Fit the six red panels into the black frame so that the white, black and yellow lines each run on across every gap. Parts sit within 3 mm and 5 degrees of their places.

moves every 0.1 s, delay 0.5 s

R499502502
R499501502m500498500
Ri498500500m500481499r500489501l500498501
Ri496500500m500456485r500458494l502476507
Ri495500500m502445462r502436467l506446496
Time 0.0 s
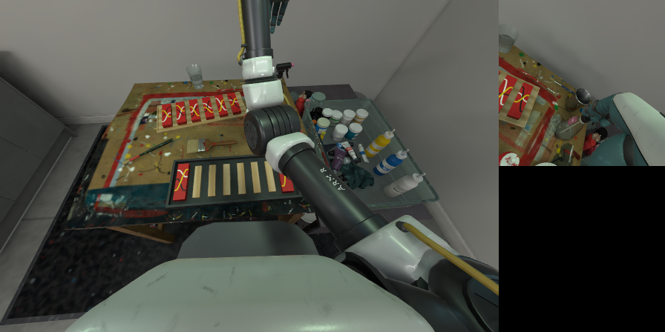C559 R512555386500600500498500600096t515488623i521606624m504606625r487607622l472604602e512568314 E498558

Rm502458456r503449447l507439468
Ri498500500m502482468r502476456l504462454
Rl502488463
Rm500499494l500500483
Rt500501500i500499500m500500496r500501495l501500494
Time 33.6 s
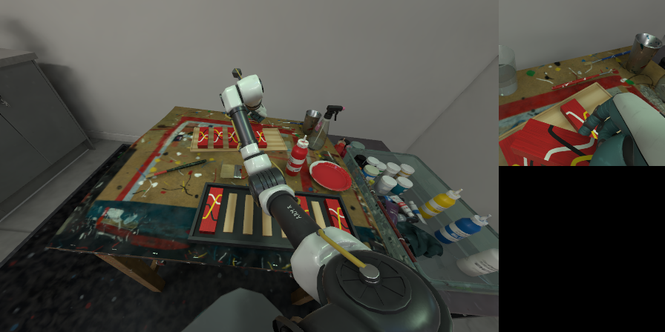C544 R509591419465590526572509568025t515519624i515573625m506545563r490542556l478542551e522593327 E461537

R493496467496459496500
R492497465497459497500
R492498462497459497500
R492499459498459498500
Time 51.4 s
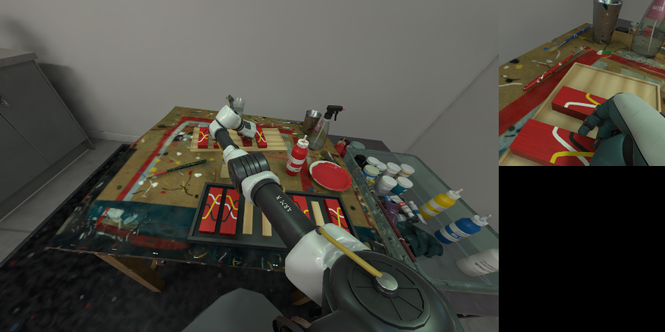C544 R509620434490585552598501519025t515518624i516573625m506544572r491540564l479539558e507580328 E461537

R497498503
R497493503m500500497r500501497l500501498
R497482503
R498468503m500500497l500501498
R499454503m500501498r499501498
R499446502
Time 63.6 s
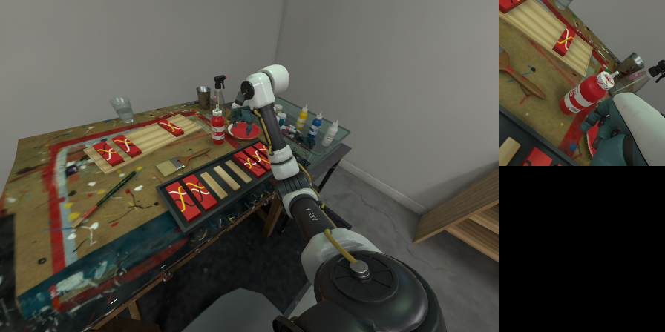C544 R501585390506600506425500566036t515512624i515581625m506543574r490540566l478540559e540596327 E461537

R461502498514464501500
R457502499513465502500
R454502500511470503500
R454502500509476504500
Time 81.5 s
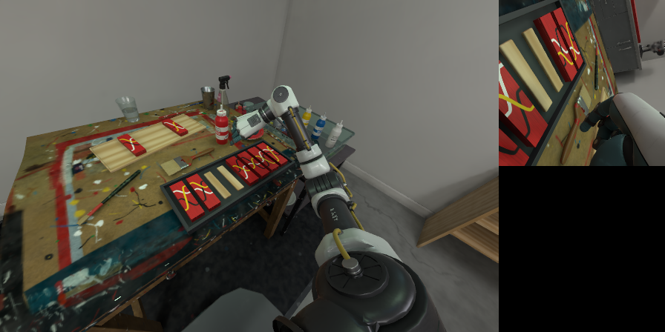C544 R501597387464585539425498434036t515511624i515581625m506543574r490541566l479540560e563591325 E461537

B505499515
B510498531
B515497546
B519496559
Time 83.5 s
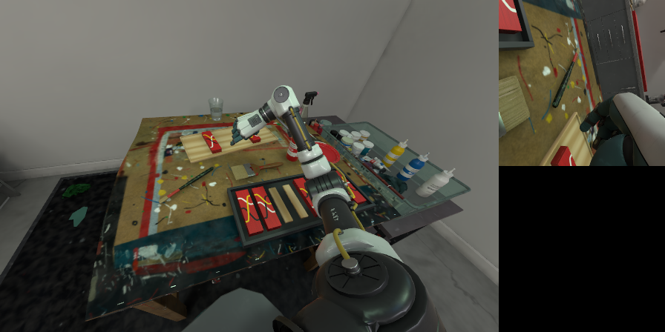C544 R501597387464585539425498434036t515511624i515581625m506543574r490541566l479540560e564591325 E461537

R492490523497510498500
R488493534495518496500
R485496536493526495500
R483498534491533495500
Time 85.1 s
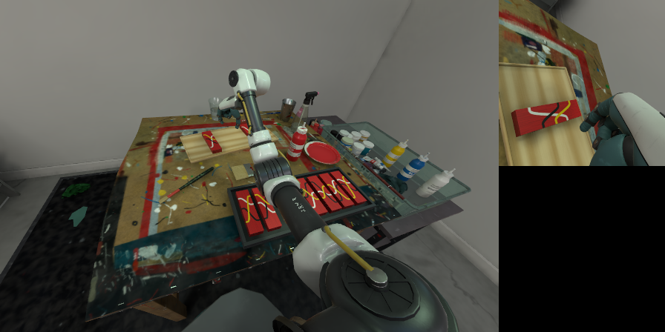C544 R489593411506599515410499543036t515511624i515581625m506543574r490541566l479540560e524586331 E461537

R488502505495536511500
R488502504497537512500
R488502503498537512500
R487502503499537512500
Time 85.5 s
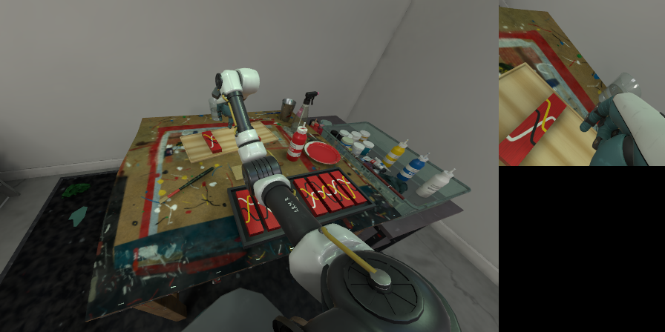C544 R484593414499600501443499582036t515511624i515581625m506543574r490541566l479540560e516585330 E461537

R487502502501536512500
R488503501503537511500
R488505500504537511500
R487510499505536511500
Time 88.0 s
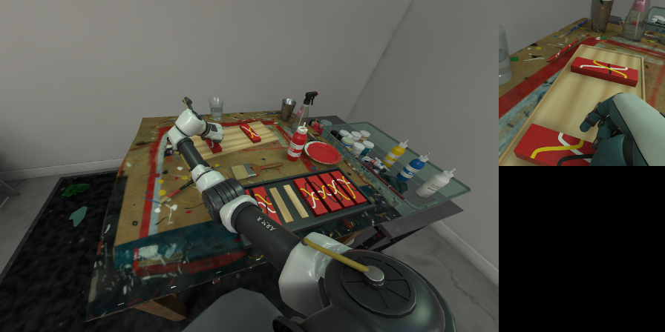C544 R468617417475585546588500547036t515511624i515581625m506543574r490541566l479540560e493593314 E461537

Ri500496499
Rt500511498i501489498m500500498r500500497l500500498
Rt501518496i502483496m500500497
Rt501519496i502483496m500500497l500500497
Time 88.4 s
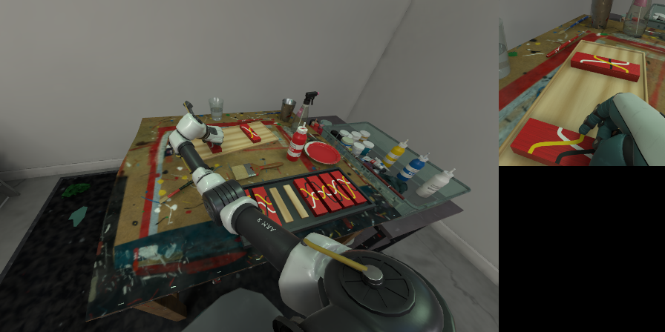C544 R468620417475585546588500547028t515517624i515576625m506543574r490541566l479540560e493594314 E461537

Rt501519496i502481495m500500497r500500497
Rm500500497l501501498
Rm500500497r500500497l501501498
Ri503481496m500500497r500500497l500501498
R498498502
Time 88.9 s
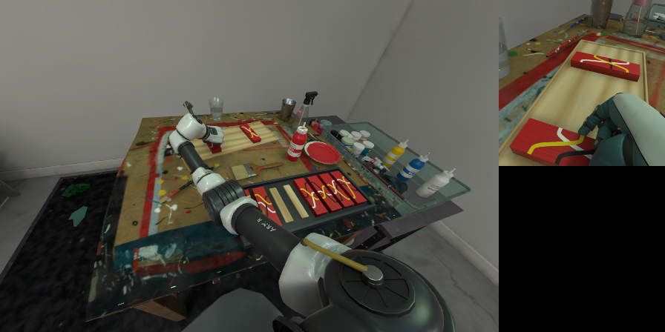C544 R468620417475585546588500547025t515518624i515573625m506543572r490541564l479540558e493594314 E461537

R498492501m500500497r500501497l500500498
R499480501
R499465501500499501500m500500497r499501498l500501498
R503452500499494502500
R509442498498486503500
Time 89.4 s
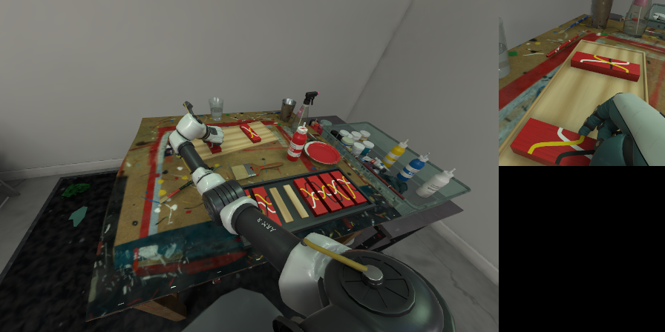C544 R468620417475585546588500547025t515519624i515573625m506543568r490541560l479541555e493594314 E461537

R517442495496478504500t502519496m500502499r500501499l500500499
R523446492495471506500
R525455489494466506500
R524464487494464504500
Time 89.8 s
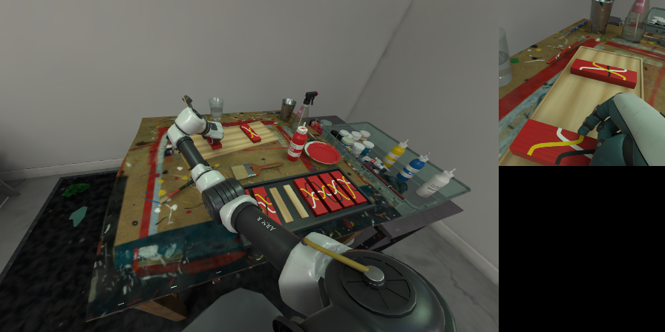C544 R468613416475585546588500548025t515519624i516573625m506543565r490541557l479541553e493593314 E461537

R523471484494463503500
R522476482494463502500
R521479477495463501500
R520483472497463500500
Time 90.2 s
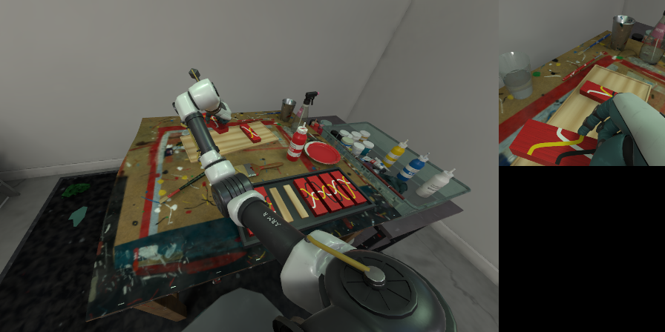C544 R474590414459585533572508569025t515519624i516573625m506545563r490542556l478542551e500592319 E461537

R518487464500463500500
R515491455504465501500
R509495448508470502500
R502500448511479504500
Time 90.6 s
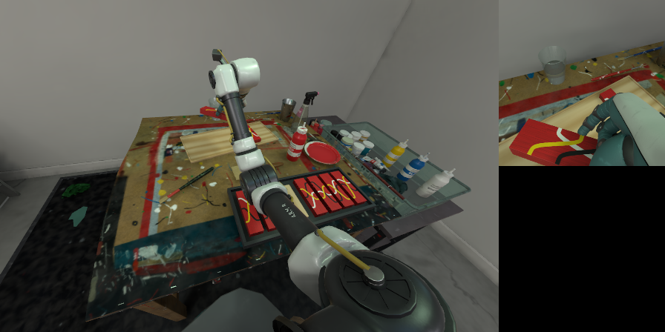C544 R483577406446584502530517594025t515519624i516573625m506545563r490542556l478542551e518590328 E461537

R497503456511487505500
R494504470507493504500
R494503484503497503500
hold
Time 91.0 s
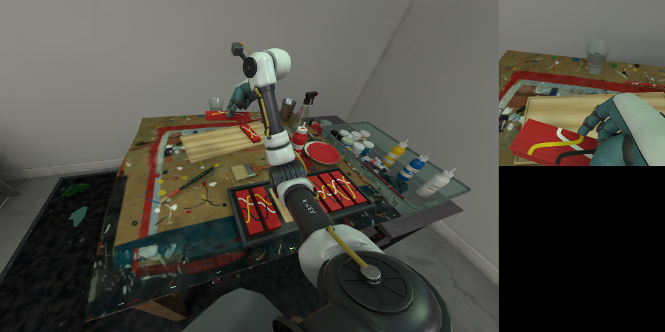C544 R491571391451584476481516597025t515519624i516573625m506545563r490542556l478542551e539588331 E461537

hold
hold
R497500502t503519496
hold
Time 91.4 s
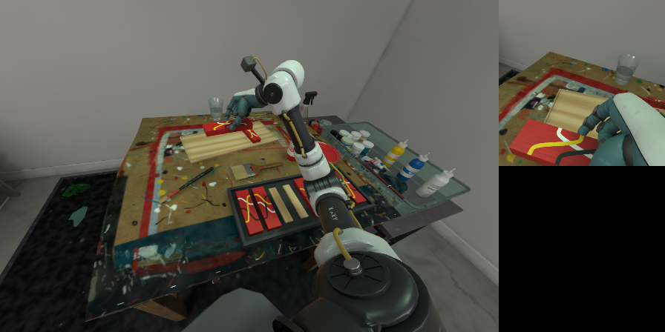C544 R492571373453586479460501592025t515519624i516573625m506545563r490542556l478542551e563590325 E461537

B498495500
B495485499
B491475498
B489468497
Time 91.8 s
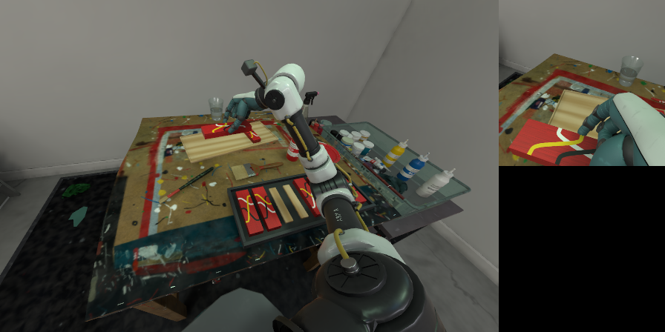C544 R491571372452585479460500591025t515519624i516573625m506545563r490542556l478542551e567590324 E461537

B487465497
B487466497
B488468497
B491474498
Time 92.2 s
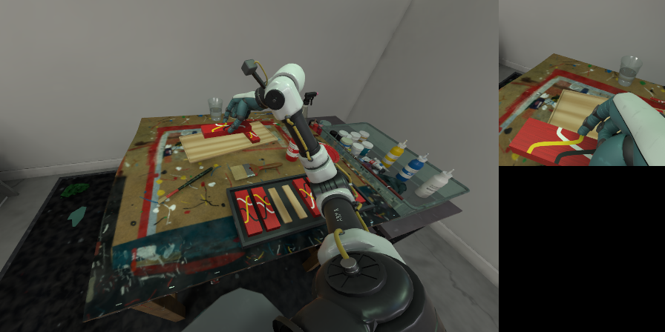C544 R491571372452585479460500592026t516519624i516573625m506545563r490542556l478542551e568590324 E461537

B494483499
R495500502
hold
hold
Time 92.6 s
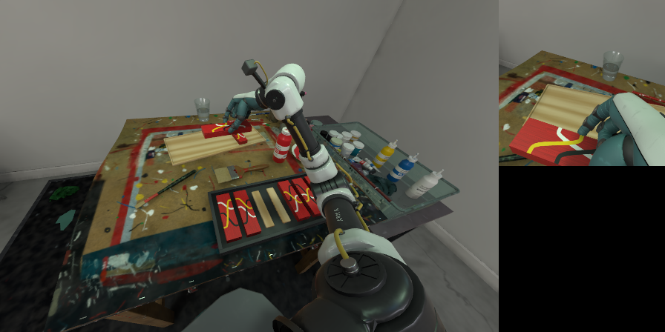C544 R491571372452585479460500592026t516519624i516573625m506545563r490542556l478542551e566590324 E461537

hold
hold
hold
hold
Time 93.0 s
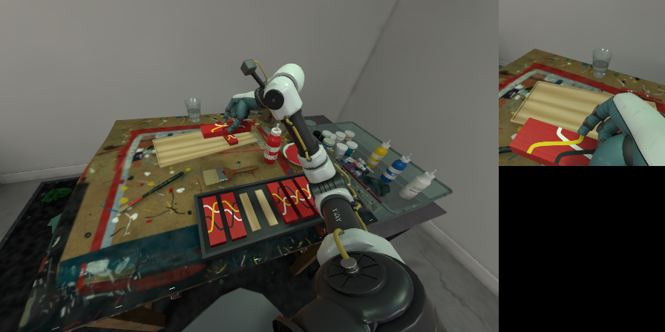C544 R490571372452585479460500592026t516519624i516573625m506545563r490542556l478542551e565590324 E461537

hold
R498502499499497499500
R500504495497493498500
R505508488494485496500
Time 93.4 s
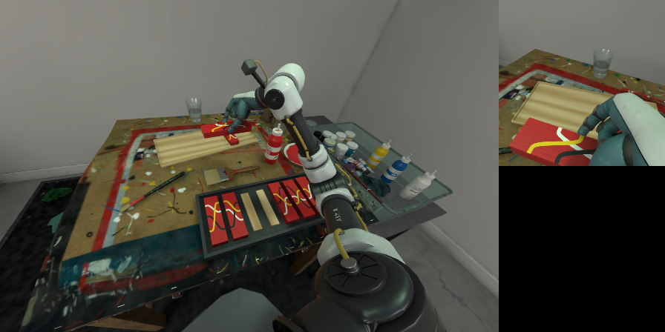C544 R491571372452585479460500592026t516519624i516573625m506545563r490542556l478542551e566590324 E461537

R508512480491478494500
R511516473491471493500
R513520467492465493500
R514524464495462495500
R515528462497461497500
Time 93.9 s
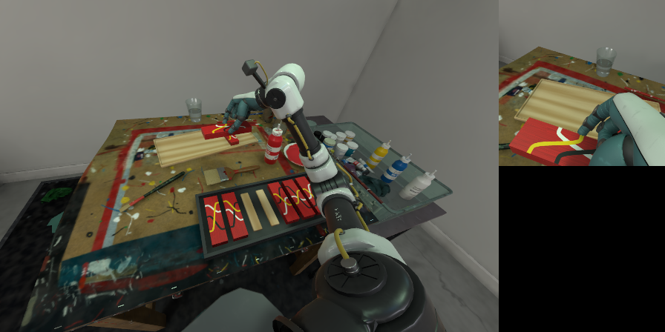C544 R492572371454585475456502590026t516519624i516573625m506545563r490542556l478542551e567589324 E461537

R516532461500461499500
R516535460501462503500
R516539460501462507500
R515543462500463510500
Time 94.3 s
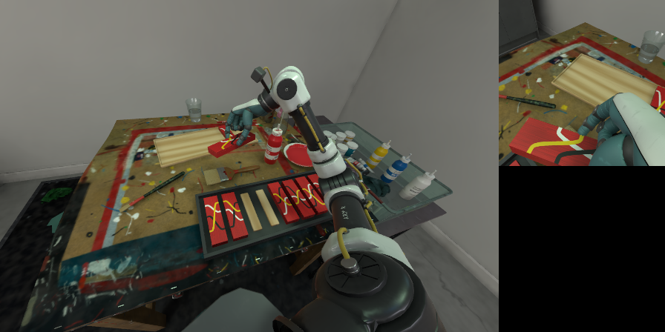C544 R497578359475584452427516567026t516519624i516573625m506545563r490542556l478542551e572585324 E461537

R513543468499468511500
R510542474498474511500
R506531483498483508500
R502521490499490505500
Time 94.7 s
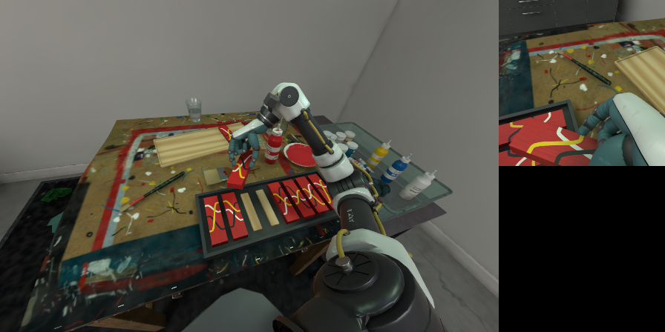C544 R505590343504584446404518521026t516519624i516573625m506545563r490542556l478542551e578584320 E461537

R500511497500495502500
Rt500519496
hold
hold
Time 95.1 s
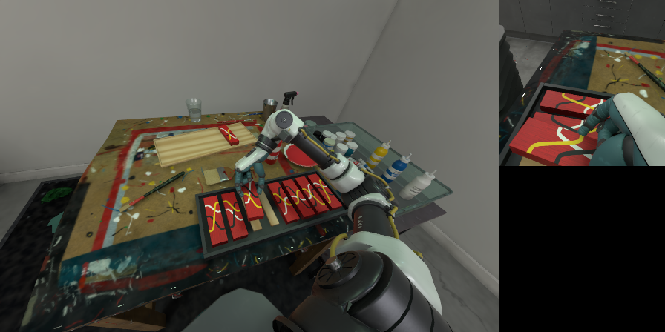C544 R512606329515585450403504477026t516519624i516573625m506545563r490542556l478542551e586584314 E461537

hold
hold
R497504502500501500500
R497507502499502500500
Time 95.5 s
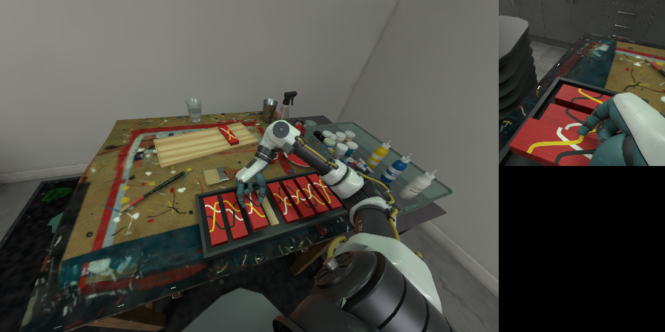C544 R513612326516585450406499467026t516519624i516573625m506545563r490542556l478542551e587586313 E461537

R497509502
R497510503
R497510502500501500500
R497510502
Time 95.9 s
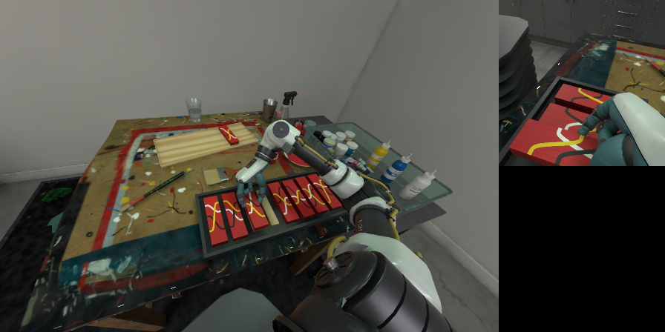C544 R513612326516585450405499467026t515519624i516573625m506545563r490542556l478542551e587586313 E461537

R497509502t503519496
R497509502
R497508502
R498507501
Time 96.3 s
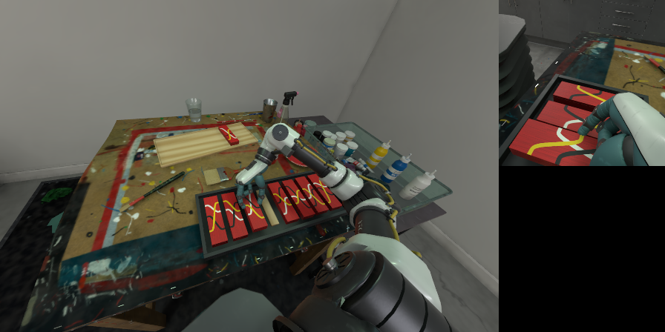C544 R513614326515585449405499469026t515519624i516573625m506545563r490542556l478542551e587587312 E461537

R498505501
hold
R497502502
hold
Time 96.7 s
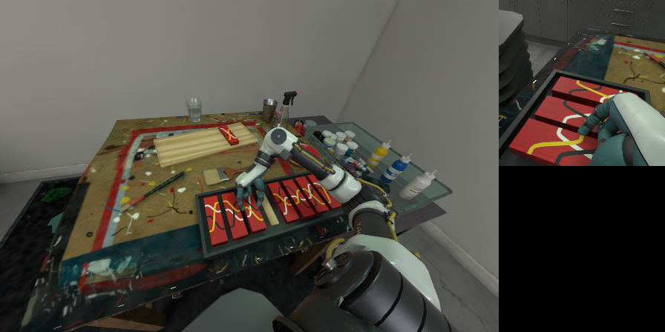C544 R513618326515585449405498470026t516519624i516573625m506545563r490542556l478542551e587589311 E461537

hold
Rt500510498i500490498
Rt499500500i500499500
Rt500498500i500502500
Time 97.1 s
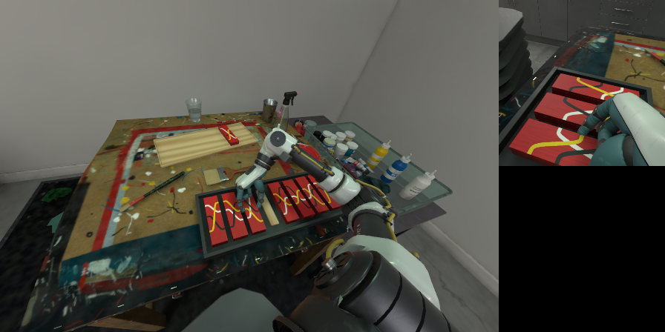C544 R513619326515585449405499470026t516519624i516573625m506545563r490542556l478542551e587590310 E461537

Rt500498500
Ri500501500
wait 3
R497495501
R497486502
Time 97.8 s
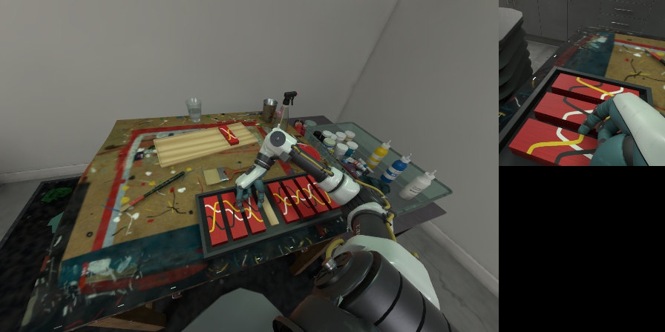C544 R513619326515585449405499470029t516516624i516575625m506545563r490542556l478542551e586590311 E461537

R496471504500501499500
R494457506500504499500t500496500i500506500m500499505r500500503l500499501
R490447513501510497500m500498507r500499504l501498505
R485443521501516496500m500498507r500500505l500499504
R480448532500525494500t499498500m500500506r500500504l500499503
R476458541500533492500m500500505r500500503l500500502
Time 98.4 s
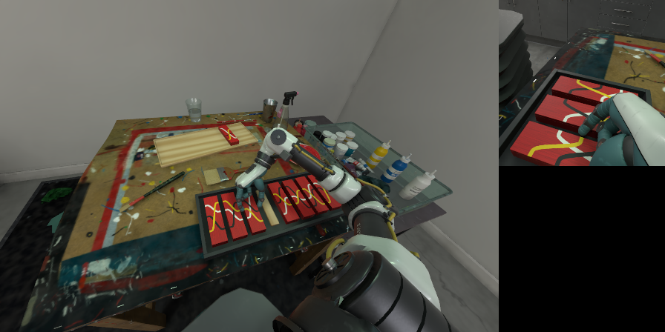C544 R513617326515585449405499470030t516516624i515575626m506545563r490542556l478542551e587589311 E461537

R474470548499539491500
R474481550498540492500r500500502l501500502
R476491551498541494500r500500502
R478497553498542495500l500500502
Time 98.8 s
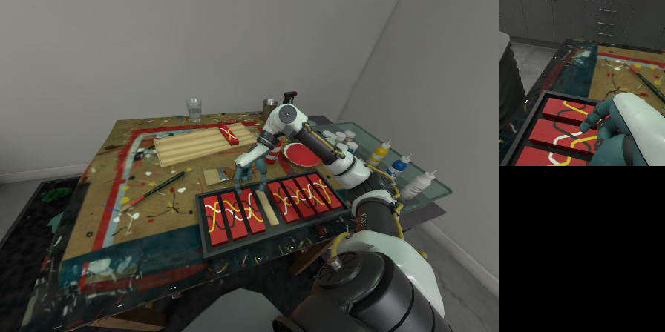C544 R510597331511585449402502482035t516513624i515581626m506543569r490542560l478540555e586580316 E461537

R481500552498541496500r500499501l500500502
R482501552498541497500r500499501
R484502552499542498500
R485503552500542499500r500499501
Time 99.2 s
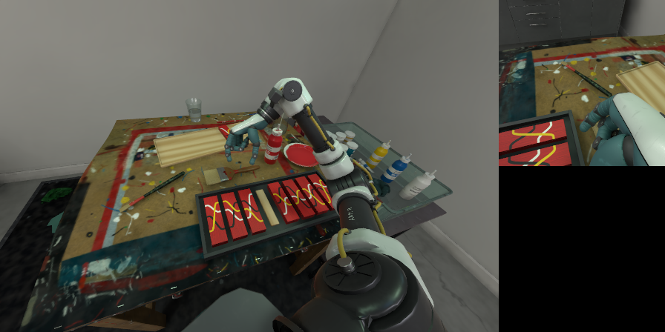C544 R501583347495584446405513529036t515512624i515581626m506543574r490542563l478540557e574585322 E461537

R487503551501541499500
R489503551502541499500
R490503550503541499500
R492504550504540499500
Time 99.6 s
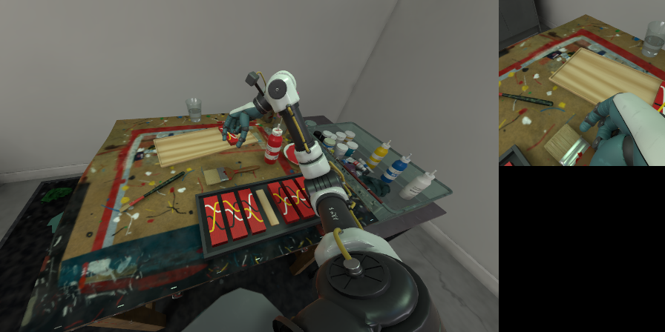C544 R494582367470583453436520574036t515511624i515581626m506543574r490541565l478539559e560591326 E461537

R493505549505539499500
R494506548505539498500
R495512548506539496500
R495518547506538495500
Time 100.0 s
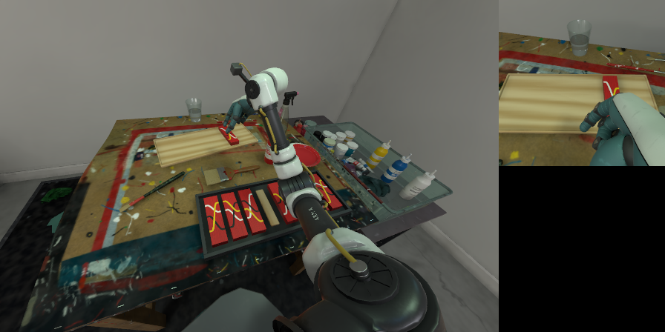C544 R488582388450583475485520597036t515511624i515581626m506543574r490540566l478540559e541596327 E461537

R496529541506533494500
R497537535506528494500
R498544530505523495500
R498547524503518496500
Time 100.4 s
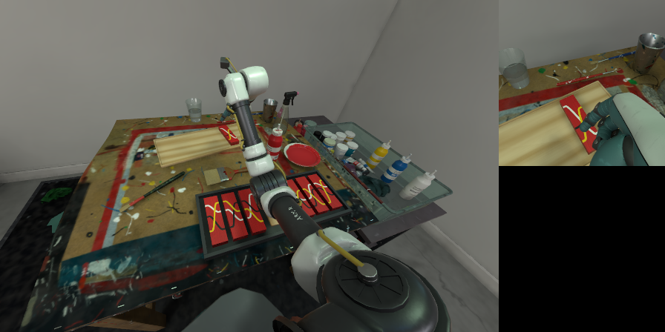C544 R486582409446584508537515592036t515511624i515581626m506543574r490540566l478540560e521594326 E461537

R498548519502514496500
R498538513502509497500
R498526508501505498500
R499513505
